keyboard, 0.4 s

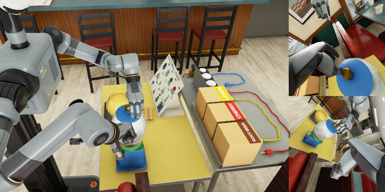R -57 609 472, 32 94 -8, 20 1 98, 27, tips 17 16 107, 27 76 109, 6 44 75, -13 40 67. L -46 674 722, 0 100 0, -26 0 97, 38, tips 18 -22 123, 26 -76 124, 6 -77 125, -13 -40 66. Base. Camera 1077, 0 63 78, 100 -1 0

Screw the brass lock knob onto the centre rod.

R> x1 L> a8 r1 s5 q2 z6 thumb -1 4 1
